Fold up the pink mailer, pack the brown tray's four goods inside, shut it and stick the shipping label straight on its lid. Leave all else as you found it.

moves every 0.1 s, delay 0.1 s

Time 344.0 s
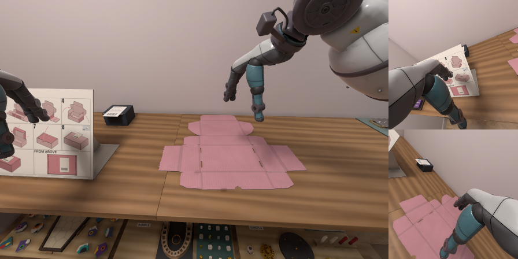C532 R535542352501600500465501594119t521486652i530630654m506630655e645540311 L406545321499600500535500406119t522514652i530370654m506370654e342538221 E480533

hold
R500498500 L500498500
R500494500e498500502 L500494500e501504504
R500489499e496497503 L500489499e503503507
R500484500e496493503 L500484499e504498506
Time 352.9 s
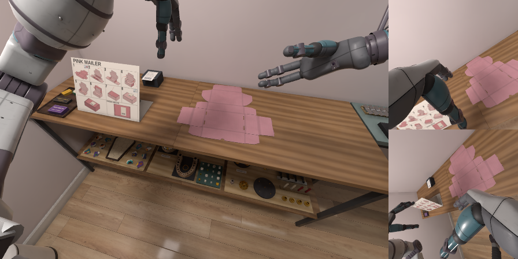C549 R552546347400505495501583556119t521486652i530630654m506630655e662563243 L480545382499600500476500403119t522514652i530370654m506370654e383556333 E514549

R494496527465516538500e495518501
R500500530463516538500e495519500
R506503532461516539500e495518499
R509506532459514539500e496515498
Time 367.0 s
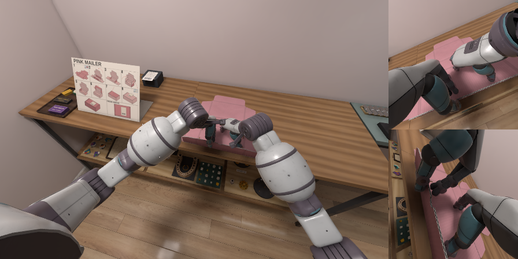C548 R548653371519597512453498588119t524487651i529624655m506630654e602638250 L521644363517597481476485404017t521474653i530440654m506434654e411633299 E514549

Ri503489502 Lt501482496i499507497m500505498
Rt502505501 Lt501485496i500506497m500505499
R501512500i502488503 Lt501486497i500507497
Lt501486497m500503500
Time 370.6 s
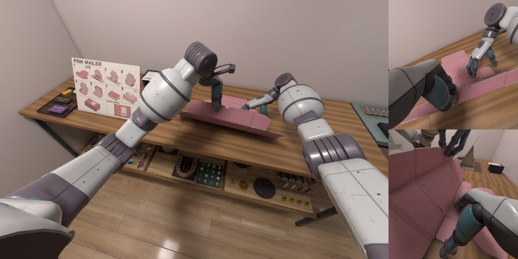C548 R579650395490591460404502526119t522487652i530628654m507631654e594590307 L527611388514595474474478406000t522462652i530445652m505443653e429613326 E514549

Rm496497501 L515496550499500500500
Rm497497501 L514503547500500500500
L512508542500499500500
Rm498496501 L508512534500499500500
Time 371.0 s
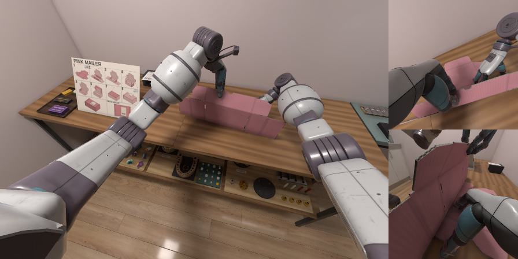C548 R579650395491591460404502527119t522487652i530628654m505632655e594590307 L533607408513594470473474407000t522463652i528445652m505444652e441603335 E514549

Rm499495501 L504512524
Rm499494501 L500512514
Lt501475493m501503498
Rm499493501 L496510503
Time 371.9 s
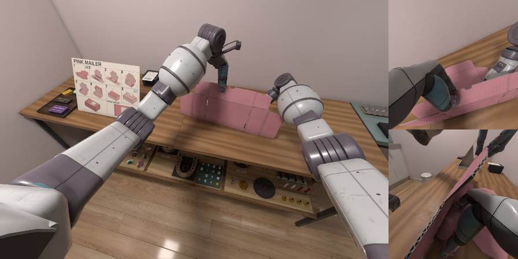C548 R579650396490591460404502527119t522487652i530628654m505632654e594590307 L536608418513594469474473407000t522464653i527446652m506444652e447597339 E514549

R524459525507502495500m500498500 L497513508501500500500
R530457521512502495500m501504499 L499515508500500500500
R535461511510507494500m501505499 L502517510500500501500
R538462502505513493500 L503521515500500501500
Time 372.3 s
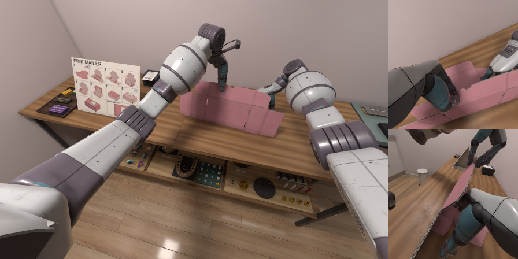C549 R588636404495595469405505529119t522487652i530628654m505626655e598581309 L537609421513594467474471408000t522464653i527446652m506444652e449595339 E514549

R537463495502517494500 L503525518499499501500
R535464492501519494500 L503528518
R527472490498518497500 L501527512500500500500
R516481488494517501500 L499516504
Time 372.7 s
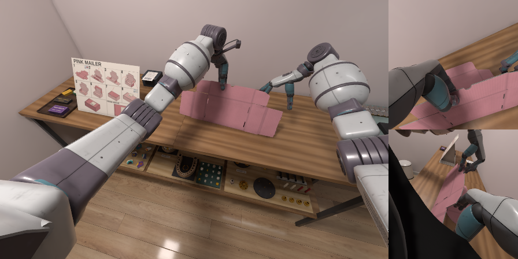C548 R604620402498597475415512551119t522487652i530628654m506630655e613584299 L538614429511593464475468409000t522463652i527446652m506444652e455591341 E514549

R506488486492516504500 L496494490504500499500e484509496
R500497484490515506500 L491481473505500499500
R498501483490515507500 L488477461504500499500
R497500484490515507500e508512486 L488480457503500499500
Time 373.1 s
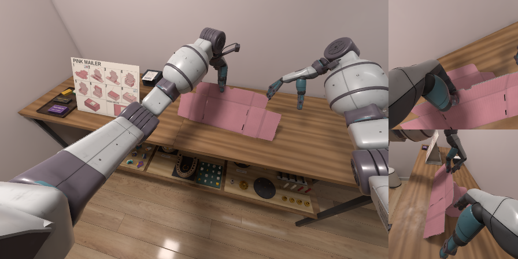C549 R608614396487593466429515569119t522487652i530628654m506630655e619587293 L537613424512594467474471408000t521462653i527445652m506443653e450594339 E514549

R498502484490515508500e509513484 L488486455502500499500
R499502484490515508500 L487490454502500499500
R498502483489515507500 L487497453
R497500483489515507500 L486503452500500500500t503476492i501510495m501505497
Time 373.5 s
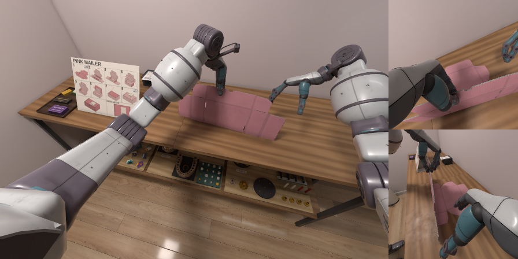C549 R606613388469585458444519581119t522487652i530628654m506630655e622593286 L532605405514595472474476406000t521463653i527446651m506443653e438603334 E514549

R497501483490515507500 L486511453
R498502483490516507500 L486516454
R498502482490516507500 L488521456499500500500
R498501483490515507500 L489526459
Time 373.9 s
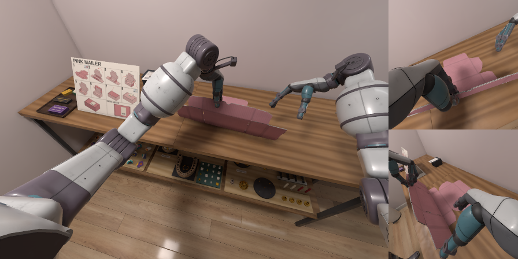C549 R604612381451575456462527588119t522487652i530628654m506630655e625600278 L526608386514595474474478406000t522463653i530447651m506443652e429613325 E514549

R495505492489511509500 L491530463498496501500e481522475
R491511505488507511500 L495532467497490501500e488521476
R489515514487504512500 L497532471497485501500
R490516516487504512500 L498532473497484501500
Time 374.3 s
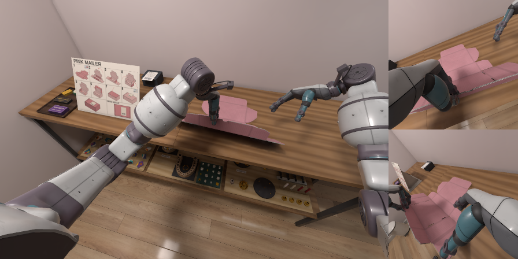C548 R601613378434560455473538589119t522487652i530628654m506630655e624605275 L523619370516595475481478404000t522464653i530448651m506443652e421623315 E514549

R490514515487504512500 L498531472497484500500t504474492i498507497
R490514513487504511500 L498531471497484500500
R489514513488504511500 L499531478497489500500
R488515513488504511500 L500533488497495500500
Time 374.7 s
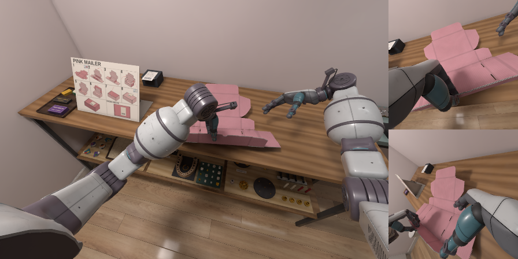C549 R596618384422537449470550582119t522487652i530628654m506630655e617603283 L522632358522595477504475403000t521463653i527446652m506442653e420633303 E514549

R489514513489504510500 L500530496
R491513512490504509500 L499522499
R494509508492503507500 L499512500
R496505505495502504500
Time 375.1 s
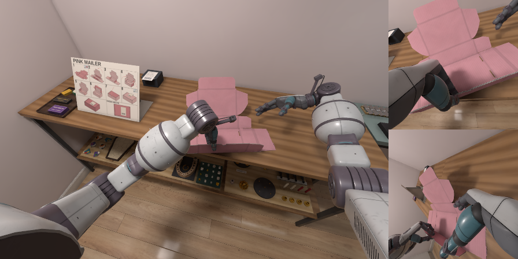C549 R591623389415515450466558574119t522487652i530628654m506630655e610601290 L522644354523594476508473404000t522463653i527446652m506442652e419637296 E514549

R498504503498501502500
hold
hold
hold
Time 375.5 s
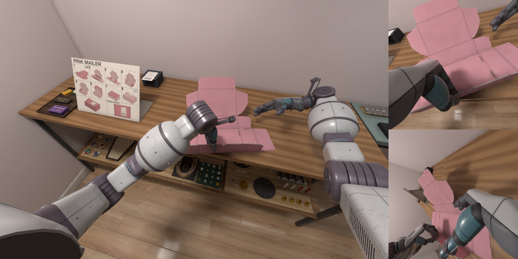C549 R590625391414509450465559572119t522487652i530628654m506630655e608600293 L522644355524594476508473404000t522463653i527446652m506442652e419637296 E514549

L500506499499500501500
hold
hold
hold
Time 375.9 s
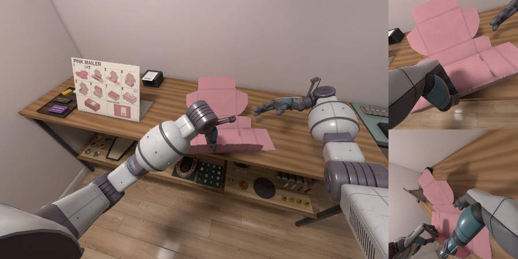C549 R590625391414510450465559572119t522487652i530628654m506630655e609600293 L522644355523594476508473404000t522463653i527446652m506442652e419637296 E514549

R500500502
hold
R500500501
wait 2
Rt500496499i500507498m500503499 Lt505475492
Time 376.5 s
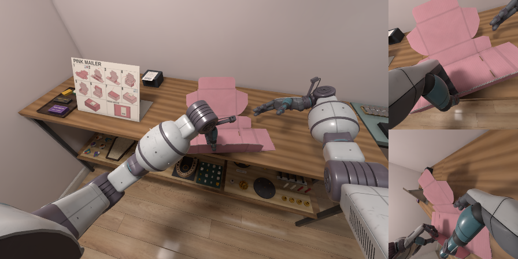C549 R590624391414510450465559572119t522487652i530628654m506630655e608600293 L522644355523594476508473404000t522463653i527446652m506442652e419637296 E514549

Rt498486494i500520490m500511494
Rt498478487i500524484m500519487
Rt501475482i500521484m500520485
Rt502483485i500514485m500518484
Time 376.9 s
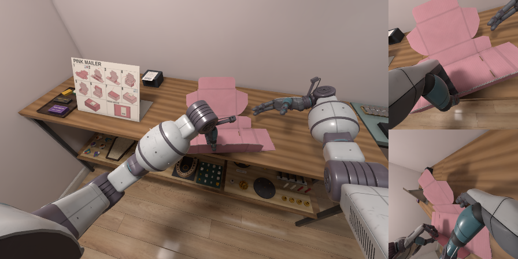C549 R590624391414510450465559572119t520468643i530649642m506645645e609600293 L522644355523594476508473404000t522463653i527446652m506442652e419637296 E514549

Rt503492491m500512489
Rt501497497
Rt500499497i500501499
R499503500t496500498
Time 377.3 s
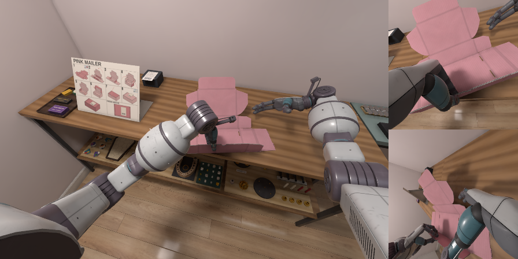C549 R590624391414510450465559572119t523455632i530660630m505660632e609600293 L522644355523594476508473404000t522463653i527446652m506442652e419637296 E514549

R492514497501499500500t499500498
R483526494502499500500t500500499
R476529492502499500500
R473523493502500500500
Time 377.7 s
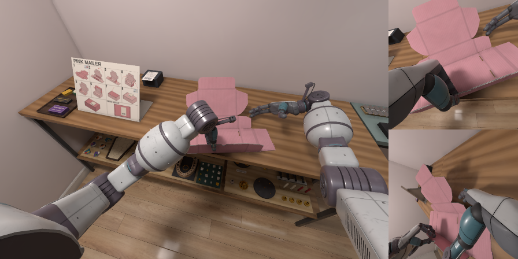C549 R586632389414511450464558573119t521455630i530660630m505660632e607604291 L522644355523594476508473404000t522463653i527446652m506442652e419637296 E514549

R467513495
R463506496
R464501496
R468501493501500500500
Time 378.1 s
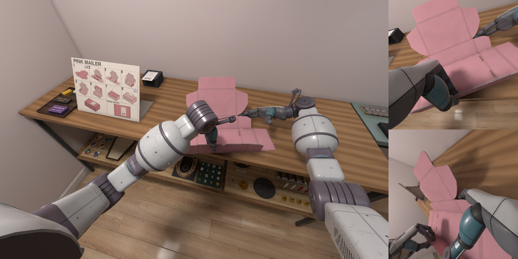C549 R571636386414512450465557574119t521455630i530660630m505660632e602615285 L522644355523594476508473404000t522463653i527446652m506442652e419637296 E514549

R478504486505503497500e500526471
R487506479510506493500
R490508476511509491500
R488508479510511492500
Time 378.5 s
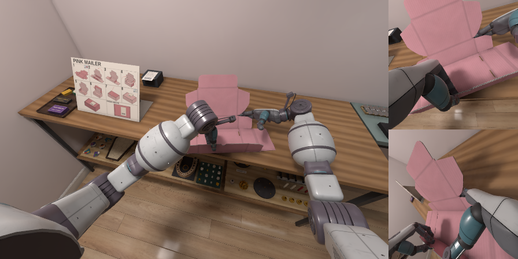C549 R563638380413525457474551582119t521455630i530660630m506661631e601625273 L522644355523594475508473404000t522463653i527446652m506443652e419637296 E514549

R487507484509512494500
R487507487509512495500
R487507489509512495500
R487508491510513496500
